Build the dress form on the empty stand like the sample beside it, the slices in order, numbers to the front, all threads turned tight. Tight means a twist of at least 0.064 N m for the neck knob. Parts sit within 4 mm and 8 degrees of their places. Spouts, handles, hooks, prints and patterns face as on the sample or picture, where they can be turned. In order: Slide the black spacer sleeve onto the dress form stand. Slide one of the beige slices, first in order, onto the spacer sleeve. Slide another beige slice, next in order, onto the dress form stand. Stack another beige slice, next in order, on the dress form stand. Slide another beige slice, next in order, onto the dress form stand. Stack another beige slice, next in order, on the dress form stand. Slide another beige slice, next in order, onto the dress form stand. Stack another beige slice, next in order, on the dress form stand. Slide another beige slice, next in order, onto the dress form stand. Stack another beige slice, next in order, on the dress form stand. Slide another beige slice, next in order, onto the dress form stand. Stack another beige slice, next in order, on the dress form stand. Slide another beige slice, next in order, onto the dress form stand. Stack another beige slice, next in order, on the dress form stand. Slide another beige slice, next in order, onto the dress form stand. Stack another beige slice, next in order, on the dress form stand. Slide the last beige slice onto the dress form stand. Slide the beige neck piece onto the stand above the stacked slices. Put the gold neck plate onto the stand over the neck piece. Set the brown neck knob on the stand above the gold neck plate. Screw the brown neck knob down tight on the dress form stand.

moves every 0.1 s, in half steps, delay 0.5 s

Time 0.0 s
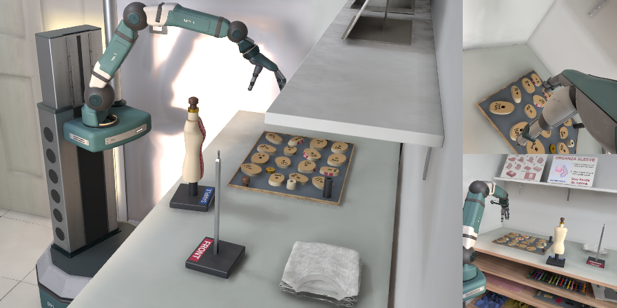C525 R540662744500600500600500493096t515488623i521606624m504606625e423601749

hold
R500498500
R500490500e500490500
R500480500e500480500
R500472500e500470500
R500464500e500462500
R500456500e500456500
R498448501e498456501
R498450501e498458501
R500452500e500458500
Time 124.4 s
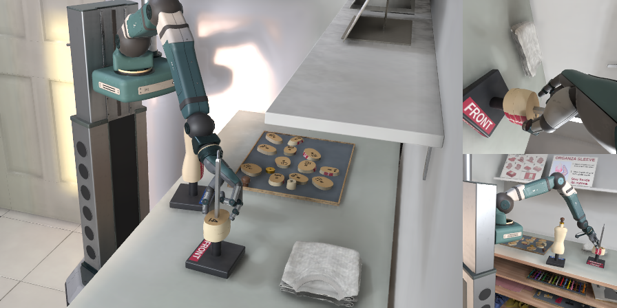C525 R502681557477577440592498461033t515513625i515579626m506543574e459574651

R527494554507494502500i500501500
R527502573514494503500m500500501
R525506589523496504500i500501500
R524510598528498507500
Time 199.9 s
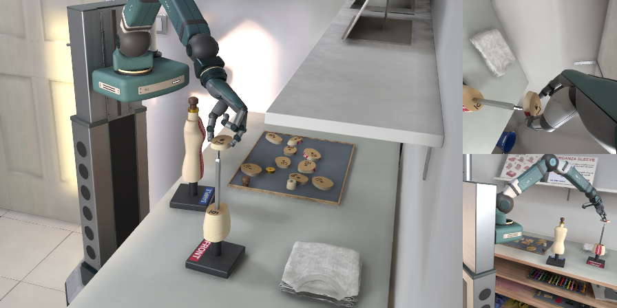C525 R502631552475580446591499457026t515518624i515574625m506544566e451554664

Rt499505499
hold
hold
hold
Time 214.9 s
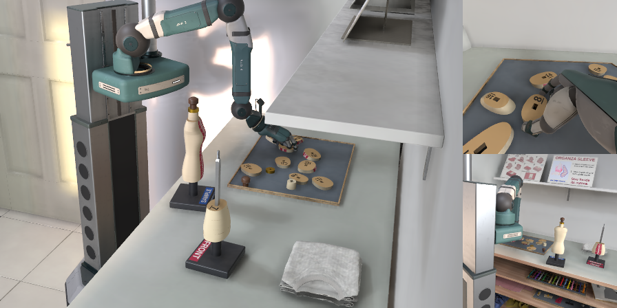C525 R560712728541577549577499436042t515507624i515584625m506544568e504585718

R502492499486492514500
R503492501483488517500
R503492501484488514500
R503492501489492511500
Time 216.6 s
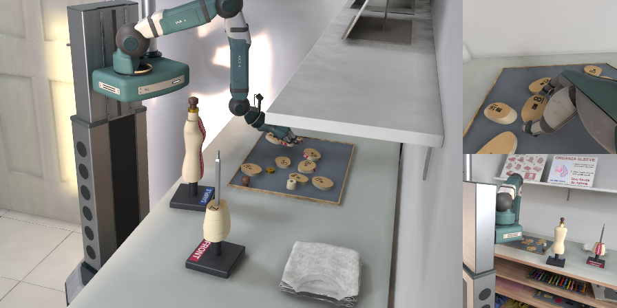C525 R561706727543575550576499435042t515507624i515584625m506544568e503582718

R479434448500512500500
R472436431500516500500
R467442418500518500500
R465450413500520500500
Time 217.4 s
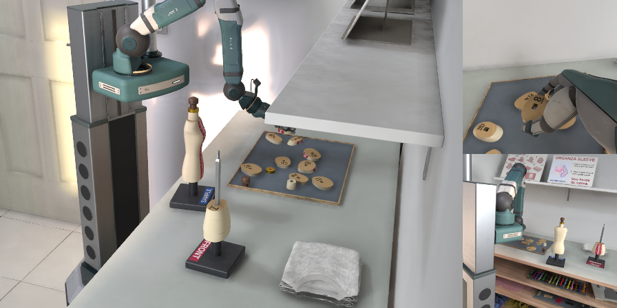C525 R555686712549575544567499426042t515507624i515584625m506544568e491563710

R462464403500524500500
R462464403498524501500
R463462405498522501500
R463462405501524502500
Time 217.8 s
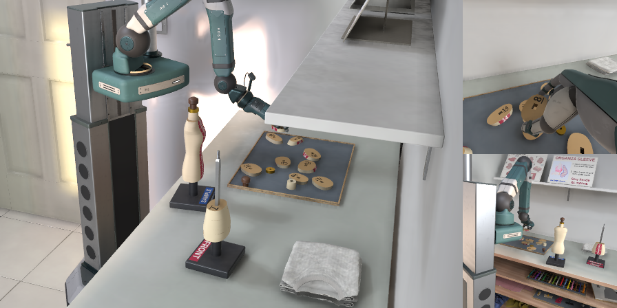C525 R547678692556575536555499416042t515507624i515584625m506544568e482554701

R462460403500524500500
R462458403498522501500
R460458404498522501500
R461458406500522500500
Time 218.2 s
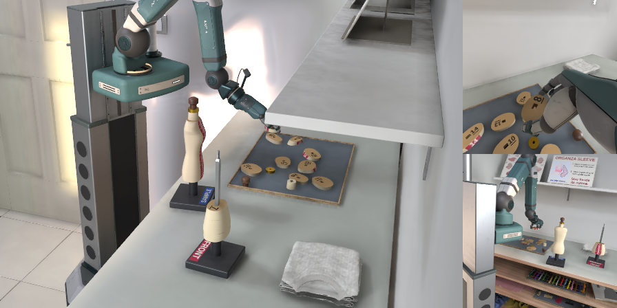C525 R540671674561575527541499409042t515507624i515584625m506544568e474549696

R461460406500522500500
R460458404500522500500
R460458404498520501500
R458460405498520501500
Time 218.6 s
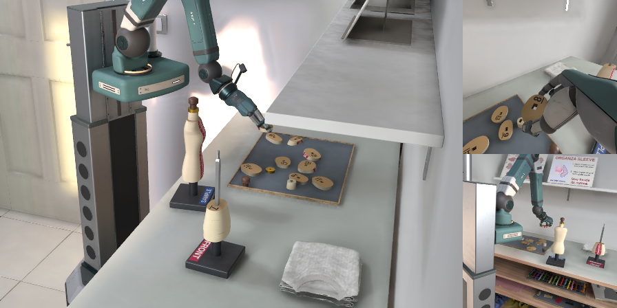C525 R532662654564575516525499403042t515507624i515584625m506544568e463544692

R456462405500520500500
R456462405500520500500
R454464406498520501500
R454466404498518501500
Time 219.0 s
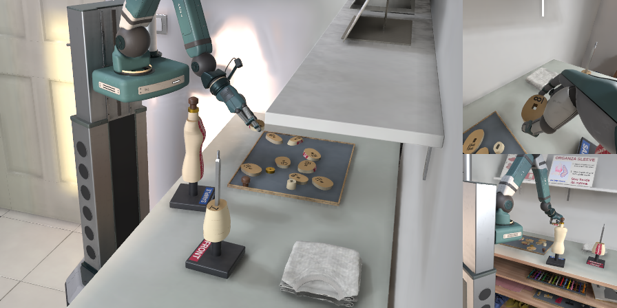C525 R524652632566575504508499400042t515507624i515584625m506544568e452539690

R454468404500518500500
R453468407500518500500
R450470406498518501500
R450472406498516501500
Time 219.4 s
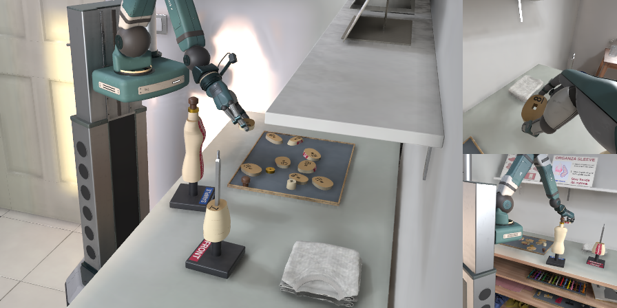C525 R516645614566575496495499400042t515507624i515584625m506544568e448538688

R452474405500516500500
R452478405500516500500
R451482403498514501500
R452486405498514501500
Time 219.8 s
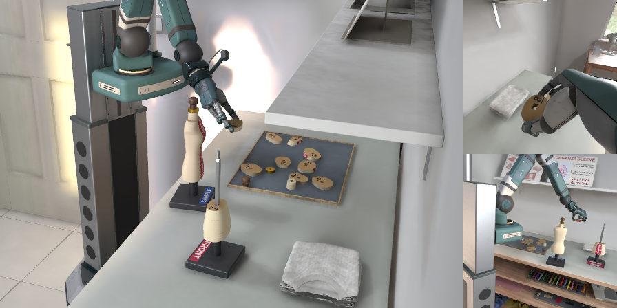C525 R507638594565575488482499402042t515507624i515584625m506544568e444539684

R460490417500512500500
R468496431499510498500
R477500449497506499500
R483502466498504501500
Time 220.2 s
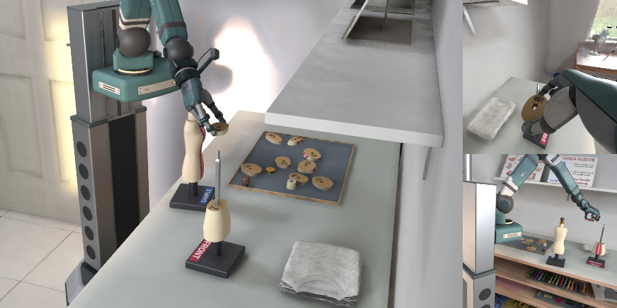C525 R497633574563576480471499404042t515507624i515584625m506544568e442541678

hold
R496500495
hold
hold
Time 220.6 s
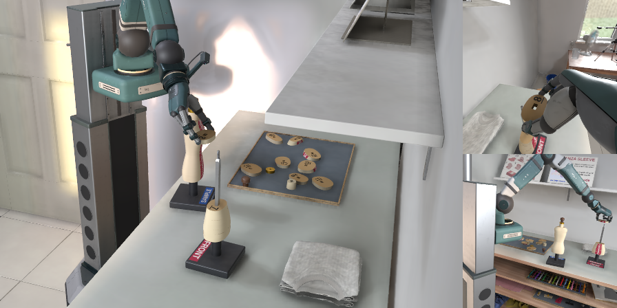C525 R489631556561575475463499407042t515507624i515584625m506544568e441548668

R512500498500498500500
R526500497
R541500495500496500500
R547500493500494500500
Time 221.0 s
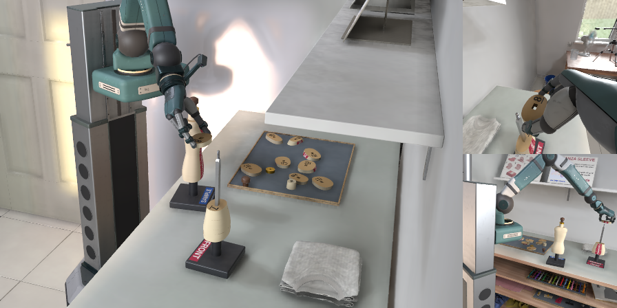C525 R488631554560575474462499407042t515507624i515584625m506544568e441549666

R535506496500496500500
R521514499500498500500
R511516500
R504518499
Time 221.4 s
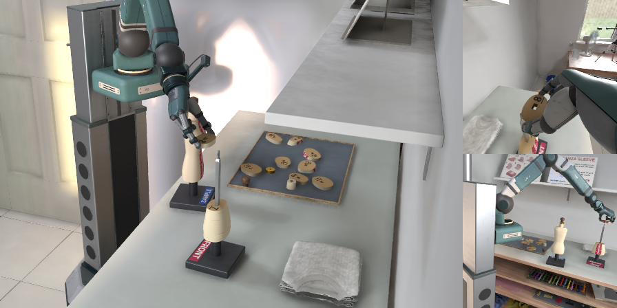C525 R492632553561575475464499407042t515507624i515584625m506544568e442549666

R500516500
R500514500
hold
R500502500
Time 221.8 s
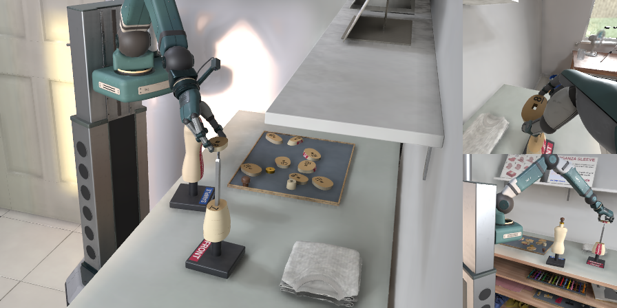C525 R498633552562575478467499406042t515507624i515584625m506544568e445552664

hold
R498500501500500500500
hold
R500506500
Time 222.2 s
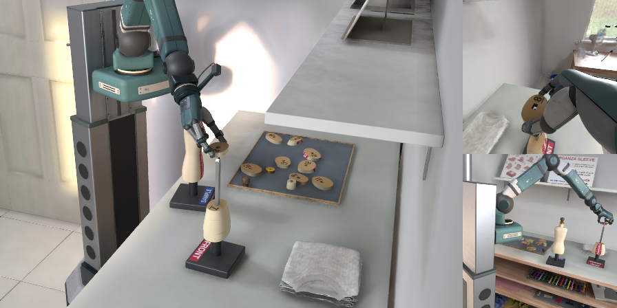C525 R499637552562575478467499406042t515507624i515584625m506544568e446554662

R501514502
R501520502
R500522500
R500522500
R500522500
R500528500
